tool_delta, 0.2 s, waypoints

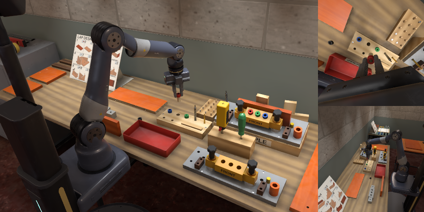R 28 729 1207, 3 100 3, 98 -3 20, 20. Base. Camera 899, -5 55 84, 100 9 0

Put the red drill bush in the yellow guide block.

R447507483498502497494 B500500500
